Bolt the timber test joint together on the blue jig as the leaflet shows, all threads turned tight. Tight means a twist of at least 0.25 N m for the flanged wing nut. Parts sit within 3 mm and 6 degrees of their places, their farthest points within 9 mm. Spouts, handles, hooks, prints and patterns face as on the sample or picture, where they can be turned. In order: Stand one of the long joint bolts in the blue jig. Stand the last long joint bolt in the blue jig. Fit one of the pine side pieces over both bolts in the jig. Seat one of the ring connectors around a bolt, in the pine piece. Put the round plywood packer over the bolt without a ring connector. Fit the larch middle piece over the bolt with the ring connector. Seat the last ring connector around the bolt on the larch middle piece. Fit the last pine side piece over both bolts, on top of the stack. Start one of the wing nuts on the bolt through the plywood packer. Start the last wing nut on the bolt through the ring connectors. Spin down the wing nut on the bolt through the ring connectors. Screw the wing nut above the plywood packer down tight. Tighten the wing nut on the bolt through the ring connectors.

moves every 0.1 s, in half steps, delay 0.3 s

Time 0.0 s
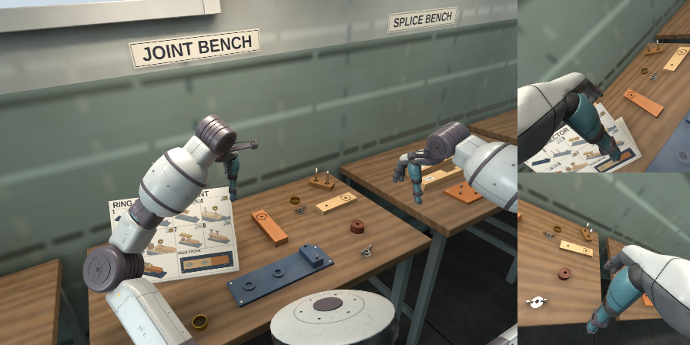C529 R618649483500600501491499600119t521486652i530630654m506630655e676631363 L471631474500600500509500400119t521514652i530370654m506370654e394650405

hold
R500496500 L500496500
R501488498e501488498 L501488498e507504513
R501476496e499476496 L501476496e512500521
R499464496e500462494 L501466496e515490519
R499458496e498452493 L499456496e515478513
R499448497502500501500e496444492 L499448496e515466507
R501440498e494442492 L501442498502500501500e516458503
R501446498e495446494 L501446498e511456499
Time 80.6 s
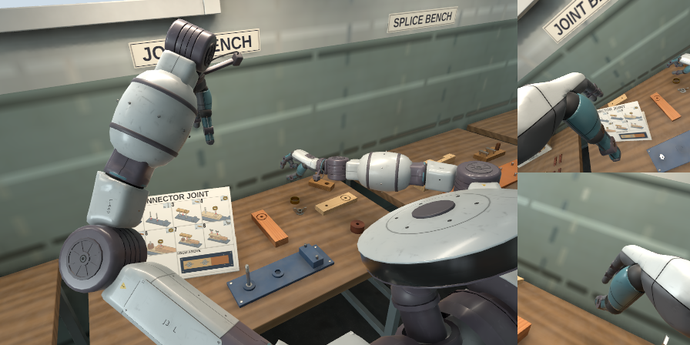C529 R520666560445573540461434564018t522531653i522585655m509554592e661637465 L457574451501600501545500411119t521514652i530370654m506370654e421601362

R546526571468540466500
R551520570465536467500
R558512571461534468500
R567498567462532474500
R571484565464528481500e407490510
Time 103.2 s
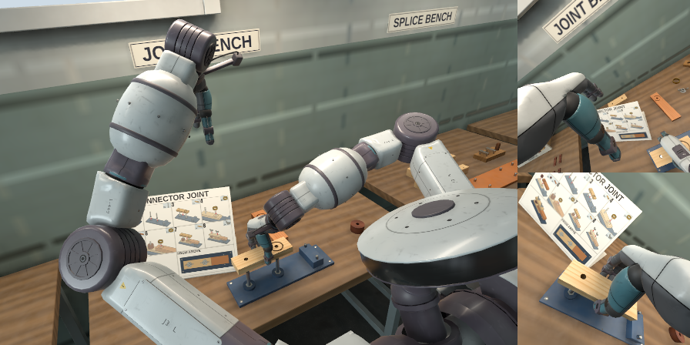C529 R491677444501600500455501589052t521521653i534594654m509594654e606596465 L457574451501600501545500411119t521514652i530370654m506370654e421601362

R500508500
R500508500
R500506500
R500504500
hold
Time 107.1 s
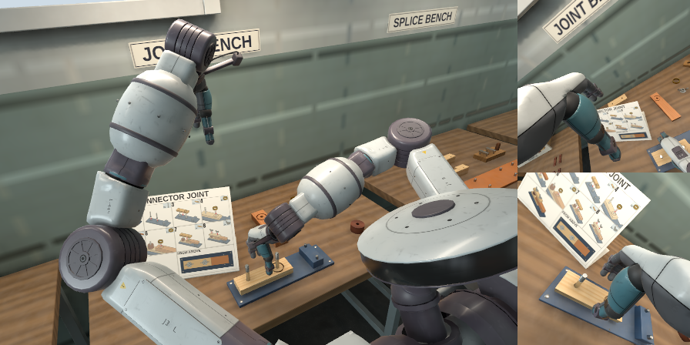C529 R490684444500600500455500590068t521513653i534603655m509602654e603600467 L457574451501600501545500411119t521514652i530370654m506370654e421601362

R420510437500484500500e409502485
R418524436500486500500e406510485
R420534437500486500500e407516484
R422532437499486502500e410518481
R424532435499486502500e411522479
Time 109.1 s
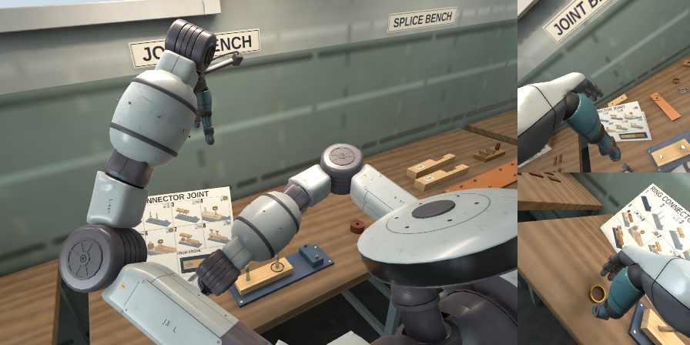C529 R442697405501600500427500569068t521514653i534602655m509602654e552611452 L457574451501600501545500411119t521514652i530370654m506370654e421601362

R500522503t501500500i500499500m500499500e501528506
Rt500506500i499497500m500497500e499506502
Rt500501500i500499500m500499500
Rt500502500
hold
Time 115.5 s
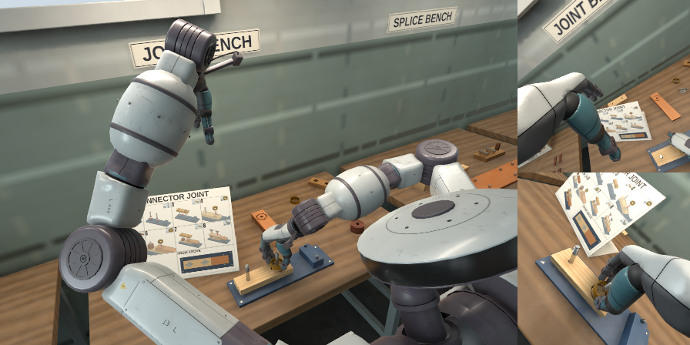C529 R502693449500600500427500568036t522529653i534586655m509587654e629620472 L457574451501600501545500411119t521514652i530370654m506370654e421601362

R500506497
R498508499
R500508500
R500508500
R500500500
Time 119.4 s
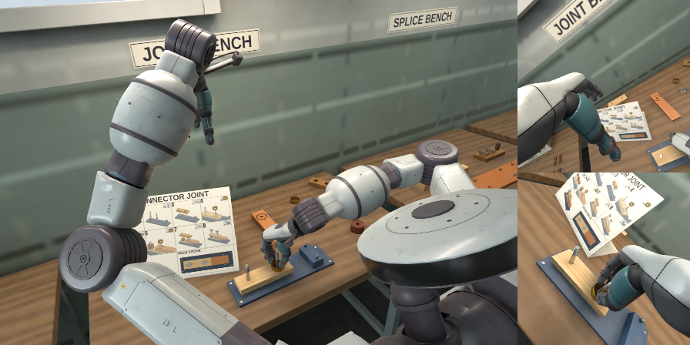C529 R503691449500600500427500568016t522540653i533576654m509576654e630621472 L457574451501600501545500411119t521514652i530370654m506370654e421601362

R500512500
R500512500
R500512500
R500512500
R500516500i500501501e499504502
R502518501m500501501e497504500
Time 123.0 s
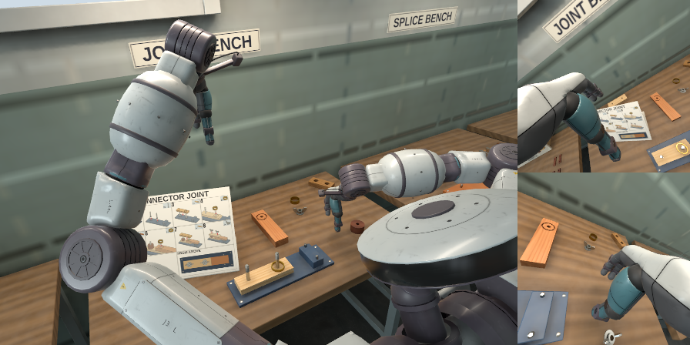C529 R560680488499600499500501600075t521510653i534606655m509606654e676621456 L457574451501600501545500411119t521514652i530370654m506370654e421601362

R581540556500536497500e528522484
R557546538500530500500e511518493
R529544521501520498500
R509530508501510498500
R500512503501504498500
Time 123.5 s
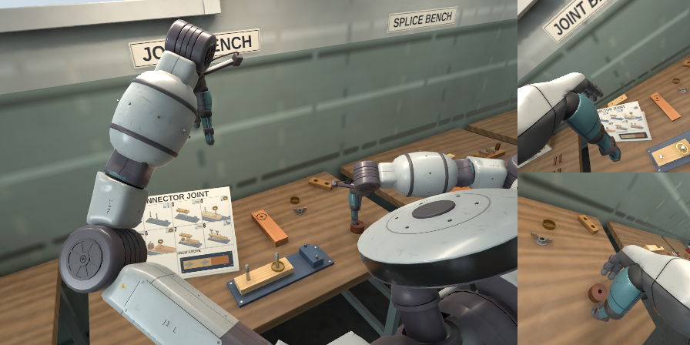C529 R582687503499600498531502595075t521510653i534606655m509606654e686626449 L457574451501600501545500411119t521514652i530370654m506370654e421601362

hold
hold
R500512500t500502500i500499500m500499500
R498524499t500505500i500496500m500495500
R498536499501500498500t500505500i500495500
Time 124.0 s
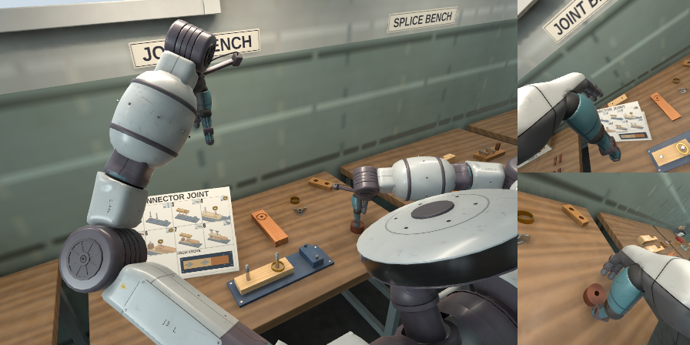C529 R586694506499600499540502591075t521510653i534606655m509606654e686628450 L457574451501600501545500411119t521514652i530370654m506370654e421601362

R498538499t501500500i499500500m500499500
R498536499t500504500i500498500m500499500
R498528499t500501500m500498500
R498516499t500502500i500498500m500498500
Rt500507500i500496500m500495500
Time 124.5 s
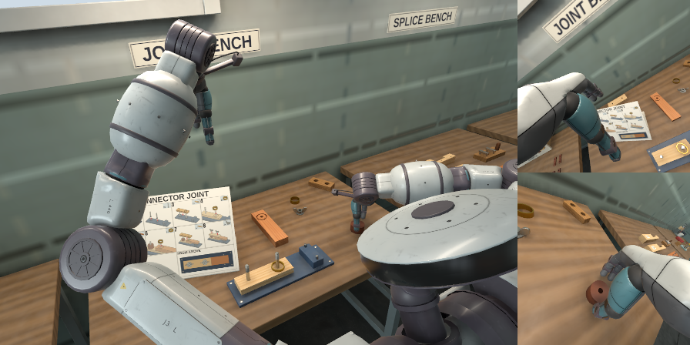C529 R586700506500600499540501591067t521514653i534602655m509602654e686630450 L457574451501600501545500411119t521514652i530370654m506370654e421601362

Rt500501500i500499500m500499500
Rt500499500
Rt499500500i500498500m500498500
Rt500504500i500495500m500495500
hold
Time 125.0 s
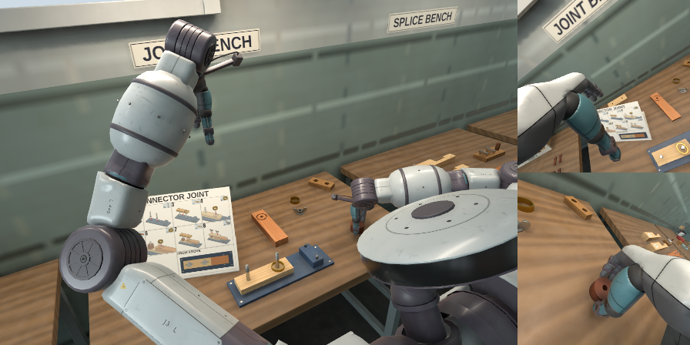C529 R586704505500600499540501591061t521518653i534600655m509599655e685632451 L457574451501600501545500411119t521514652i530370654m506370654e421601362

Rt500504500i500495500m500495500
Rt500504500i500495500m500495500
Rt500504500i500495500m500495500
Rt500504500i500495500m500495500
Rt500502500i500499500m500499500
Rt501507499i500497499m500497499
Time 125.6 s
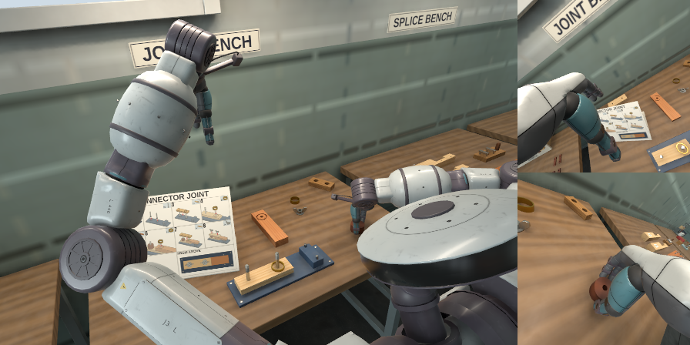C529 R586704506500600499540501591050t521522653i534593655m509592655e685632451 L457574451501600501545500411119t521514652i530370654m506370654e421601362

Rt501513498i499495499m500495498
Rt501515498i499494499m500494498
Rt501515497i499492499m500493498
Rm500492498
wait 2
R496478499501496498500e503484497
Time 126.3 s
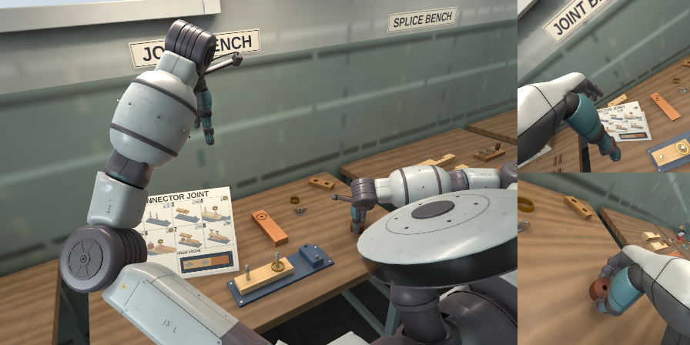C529 R586704506500600499540501591045t522524653i534591655m509590654e685632451 L457574451501600501545500411119t521514652i530370654m506370654e421601362

R488456493501490498500
R461440476502480501500
R434444457499470502500
R414454448500466500500e468474520
R406464444500468500500e452470528
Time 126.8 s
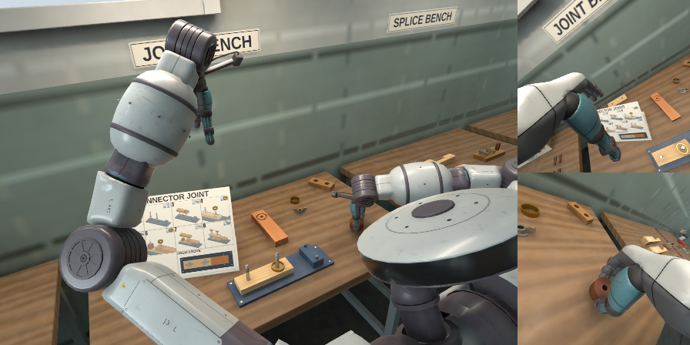C529 R584698505501600500536500593045t522524653i534590655m509589654e685629451 L457574451501600500545500411119t521514652i530370654m506370654e421601362

R404474440500468500500e448474530
R404474440499468502500e446476528
R406476439499468502500e440478529
R406474439499468502500e436476528
R404474440499466502500e434478527
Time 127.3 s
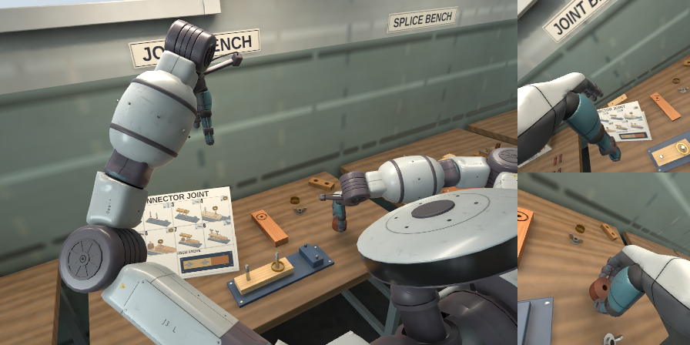C529 R562688491501600501508499600045t522524653i534590655m509589654e676623456 L457574451501600500545500411119t521514652i530370654m506370654e421601362

R404476440499466502500e433482525
R404474440499466502500e427480523
R404476440499468502500e425478522
R404474440499468502500e422476519
R404474440499466502500e422478517
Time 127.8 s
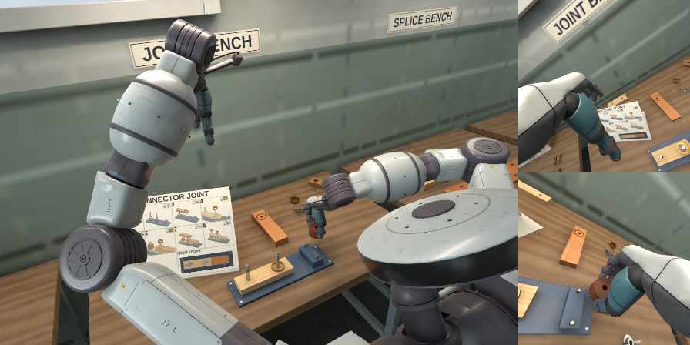C529 R537682475500600500479500598045t522524653i534590655m509589654e659617463 L457574451501600500545500411119t521514652i530370654m506370654e421601362

R404474440499466502500e422478514
R404476440500466503500e419484511
R404476440500468503500e420484510
R404476440499468502500e417486507
R404474440499468502500e417488504
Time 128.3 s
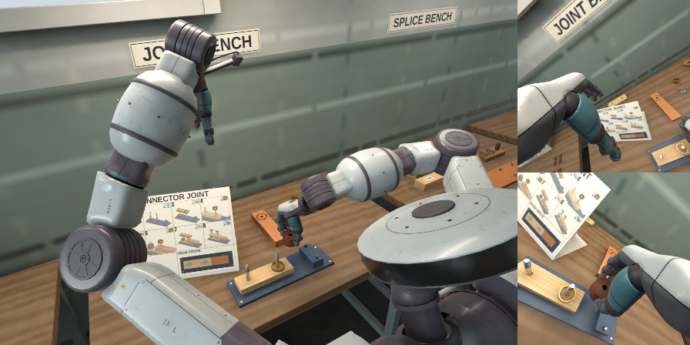C529 R513675459500600500451500587045t522524653i534590655m509589654e639611468 L457574451501600500545500411119t521514652i530370654m506370654e421601362

R406478441499468502500e416492501
R407490440500466503500e418498500
R413506445500464503500e428506500
R442526463499472502500
R473538486499482502500
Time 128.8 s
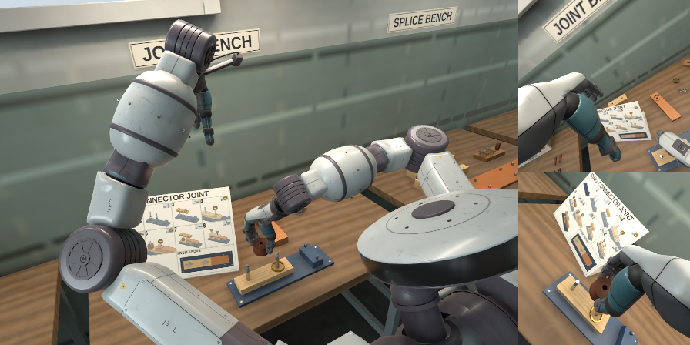C529 R488669444500600500428500570045t522524653i534590655m509589654e617607470 L457574451501600500545500411119t521514652i530370654m506370654e421601362

R494528498
R502512501
hold
hold
hold
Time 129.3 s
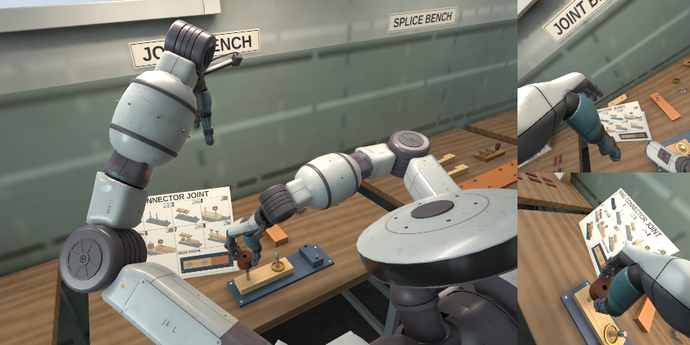C529 R478675437500600500417500556045t522524653i534590655m509589654e605611470 L457574451501600500545500411119t521514652i530370654m506370654e421601362

R502502501
R503506503
R504506501
R504506501
R503506500
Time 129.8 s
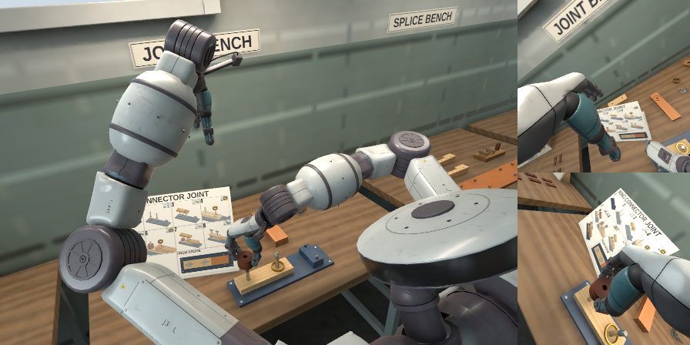C529 R478675437499600500417499556045t522524653i534590655m509589654e606612470 L457574451501600501545500411119t521514652i530370654m506370654e421601362

R500508500
R500510500
R500510500
R500508500
R500508500
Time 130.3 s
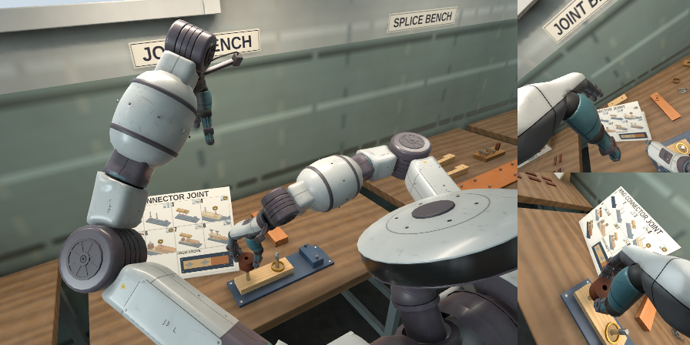C529 R478677437499600500417499556045t522524653i534590655m509589654e606613471 L457574451501600501545500411119t521514652i530370654m506370654e421601362

hold
hold
hold
R500514500
R500530500e494508501
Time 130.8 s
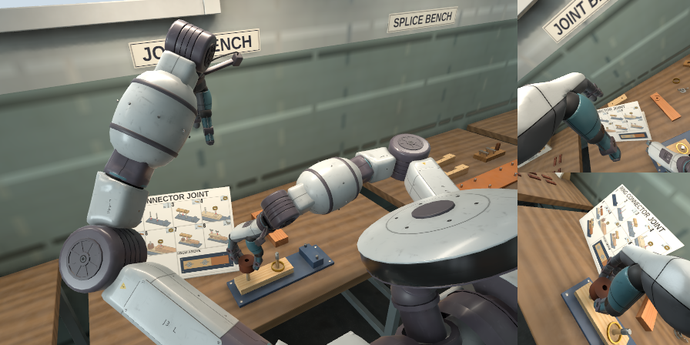C529 R479679437499600500417499556045t522524653i534590655m509589654e606614471 L457574451501600501545500411119t521514652i530370654m506370654e421601362

R500546500
R500548500
R500546500
R500534500
R500526500
R500518500
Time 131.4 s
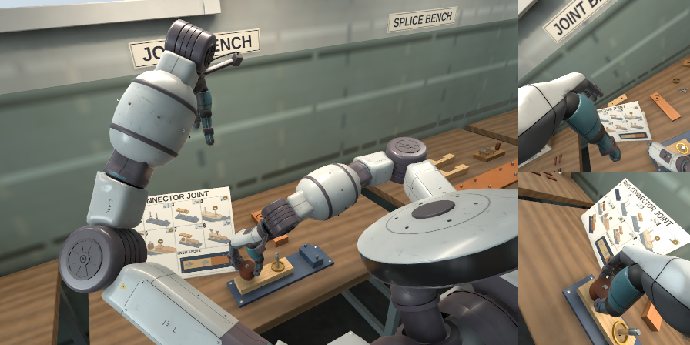C529 R479687437500600500417500556045t522524653i534590655m509589654e605618472 L457574451501600501545500411119t521514652i530370654m506370654e421601362

R500510500
hold
hold
Rt500511499i499494499m500495499
R500500500t500504500i500498500m500498500
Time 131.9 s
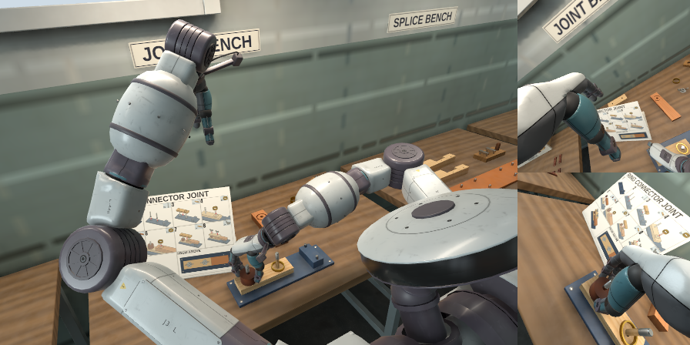C529 R478693437499600500417499556045t522524653i534590655m509589654e605622472 L457574451501600501545500411119t521514652i530370654m506370654e421601362

R500498500t500499500i500501500m500501500
R500498500
R500498500t500499500i500501500m500501500
R500496500i500501500m500501500
Rt500497500i500503500m500503500
Rt501494500i500507500m500508500
